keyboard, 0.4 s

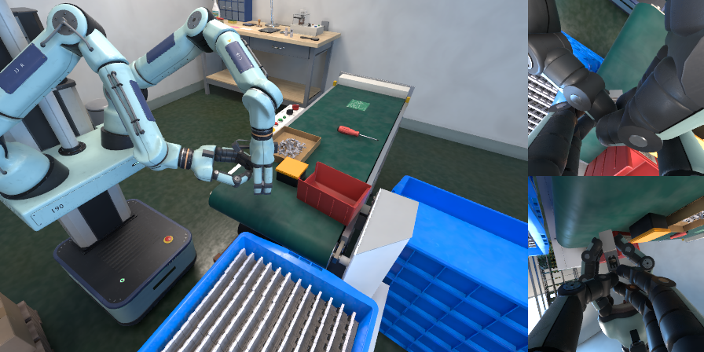R -22 477 601, 96 27 9, -1 -29 96, 0, tips 0 -7 176, 15 10 178, -15 5 176. L 9 536 604, 1 100 -4, -8 4 100, 17, tips 0 20 176, 15 -19 178, -15 -20 178. Camera 1381, 2 64 77, 100 -3 0

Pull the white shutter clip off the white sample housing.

R> f3 s2 L> x15
